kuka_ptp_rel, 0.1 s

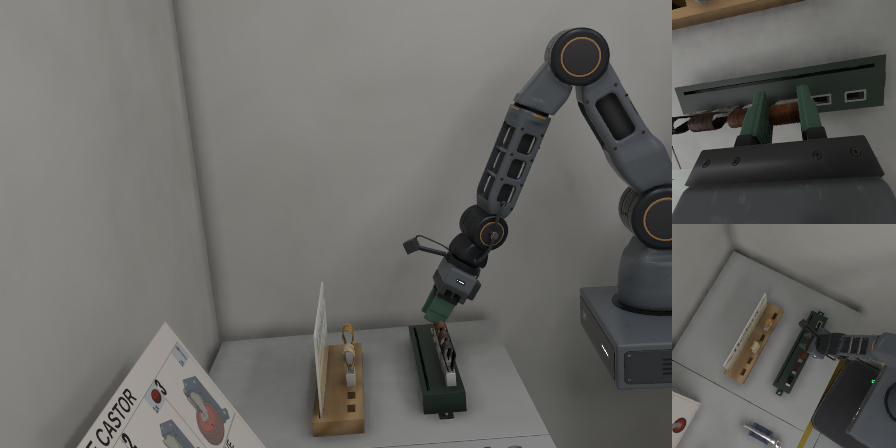R joints 1 18 137 157 9 17, 466 5 109, 54 5 -84, 11 -99 1, 30. Torso joints 559. Camera 451 1373 602, 13 -97 -22, -99 -11 -10

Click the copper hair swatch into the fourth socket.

PTP_REL {A1 0.01, A2 0.13, A3 0.03, A4 0.33, A5 0.15, A6 -0.34}
GRIP(0.0)
